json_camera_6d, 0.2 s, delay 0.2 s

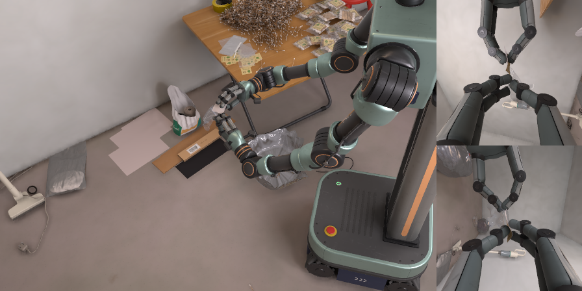R 12 -151 1684, -78 49 -39, 2 -61 -79, 0, tips 0 -7 145, 12 7 146, -12 7 146. L -1 -98 1654, -54 -74 40, -14 55 83, 0, tips 0 9 146, 12 -3 144, -12 -3 143. Camera 1853, -10 -66 -75
{"right": {"position": [0.012, -0.151, 1.684], "rotation": [0.626, 0.624, -0.468, 0.016, -0.610, -0.792], "gripper": 0.000, "thumb": [0.000, -0.007, 0.145], "index": [0.012, 0.007, 0.146], "middle": [-0.012, 0.007, 0.146]}, "left": {"position": [-0.001, -0.098, 1.654], "rotation": [0.828, -0.396, 0.398, -0.136, 0.546, 0.827], "gripper": 0.000, "thumb": [0.000, 0.009, 0.146], "index": [0.012, -0.003, 0.144], "middle": [-0.012, -0.003, 0.143]}}

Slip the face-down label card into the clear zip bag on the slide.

{"right": {"position": [0.012, -0.151, 1.684], "rotation": [0.671, 0.591, -0.448, -0.009, -0.597, -0.802], "gripper": 0.000, "thumb": [0.000, -0.006, 0.145], "index": [0.012, 0.007, 0.146], "middle": [-0.012, 0.006, 0.146]}, "left": {"position": [-0.001, -0.098, 1.654], "rotation": [0.828, -0.396, 0.397, -0.135, 0.546, 0.827], "gripper": 0.000, "thumb": [0.000, 0.007, 0.145], "index": [0.012, -0.002, 0.143], "middle": [-0.012, -0.002, 0.143]}}
